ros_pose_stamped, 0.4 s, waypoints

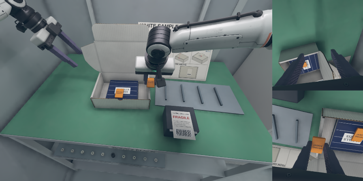R 552 -67 985, 41 -3 -91, 6 100 -1, 34. L 653 281 1044, 16 -43 -89, 98 -3 19, 76. Base. Head 0 48. Camera 149 0 1371, 67 0 -74, 0 -100 0
right_pose: {position: {x: 0.5523, y: -0.0668, z: 0.9849}, orientation: {x: 0.028, y: 0.978, z: -0.009, w: 0.207}}
right_gripper: {position: 0.0335}
left_pose: {position: {x: 0.6530, y: 0.2805, z: 1.0438}, orientation: {x: 0.712, y: 0.661, z: -0.089, w: 0.218}}
left_gripper: {position: 0.0756}
base: {forward: 0.0000, left: 0.0000, turn_left: 0.000}
head: {pan: -0.001, tilt: 0.836}

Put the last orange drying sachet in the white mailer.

right_pose: {position: {x: 0.5556, y: 0.0109, z: 0.9508}, orientation: {x: 0.019, y: 0.977, z: -0.005, w: 0.210}}
right_gripper: {position: 0.0242}
left_pose: {position: {x: 0.6529, y: 0.2805, z: 1.0437}, orientation: {x: 0.712, y: 0.661, z: -0.090, w: 0.218}}
base: {forward: 0.0000, left: -0.0001, turn_left: 0.000}
